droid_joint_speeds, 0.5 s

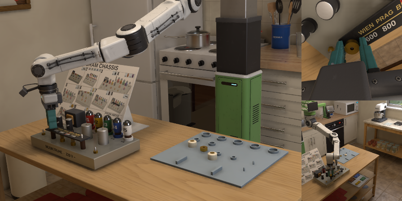R joints -11 72 93 57 -76 -78 159, 875 -227 103, 0 0 -100, 46 89 0, 29. Torso joints 519. Base. Camera 1754 1078 608, -71 -65 -27, -66 75 -5

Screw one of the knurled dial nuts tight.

[0.00, -0.04, -0.08, 0.00, 0.07, -0.04, -0.81, 0.62, 0.000, 0.000, 0.000, 0.000]
